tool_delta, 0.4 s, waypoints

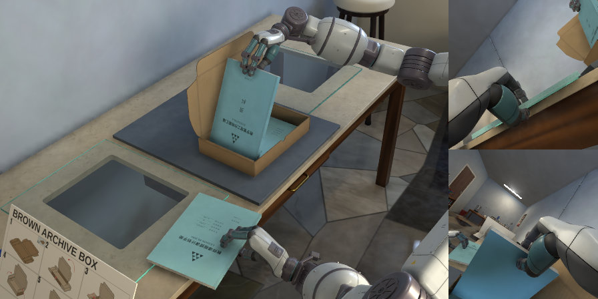R 54 801 1524, -50 71 -50, -46 -70 -54, 9, tips 22 36 152, 30 66 154, 5 66 154. L -24 1089 1051, -81 43 40, 39 90 -20, 13, tips 22 -39 151, 30 -72 154, 5 -73 155. Base. Camera 1102, -2 59 81, 100 4 0

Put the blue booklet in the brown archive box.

R495455499500500499491t505526492i499482492m501492496 L499502499497500500487t503479493i499519492m501513494 B500500500
